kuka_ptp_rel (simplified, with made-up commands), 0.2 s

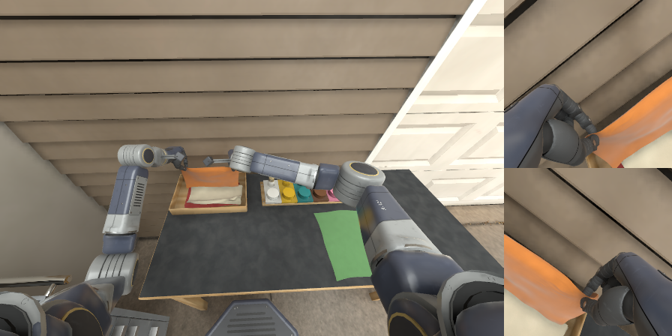R joints 8 74 -88 74 33 -63 72, 612 58 154, 14 10 -98, 98 10 15, 0, tips 13 47 123, 16 61 124, 7 45 63, -10 43 56, -22 42 51. L joints 36 42 -35 85 31 -73 0, 620 259 169, 14 -10 -99, -98 10 -15, 0, tips 15 -38 123, 17 -52 124, 7 -45 62, -10 -43 56, -22 -42 51. Torso joints 609. Base. Camera 115 -2 671, 69 -3 -72, -4 -100 0

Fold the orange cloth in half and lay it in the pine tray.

R: PTP_REL {A1 0.31, A2 -0.91, A3 -0.64, A4 1.55, A5 -1.91, A6 -0.63, A7 1.57}
L: PTP_REL {A1 1.00, A2 -2.10, A3 -0.21, A4 1.91, A5 -0.53, A6 0.30, A7 -0.58}
